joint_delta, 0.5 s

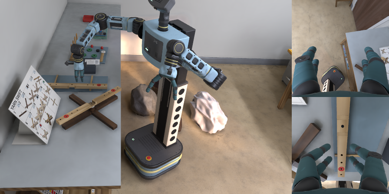R joints 90 52 -108 89 -89 72 -25, 511 -285 105, 0 1 -100, -47 -88 -1, 45, tips 19 -31 131, 19 30 131, -19 30 131, -19 -30 131. L joints 130 91 -89 114 -97 109 -23, 401 470 436, 42 24 -88, 73 -67 16, 112, tips 19 66 131, 19 -66 131, -19 -66 131, -19 66 131. Torso joints 757. Base. Camera 1076 1237 1196, -48 -63 -61, -83 56 7

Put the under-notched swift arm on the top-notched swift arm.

R483499495483493485501499t500501499i500500500m500500500r500499499 B500500500
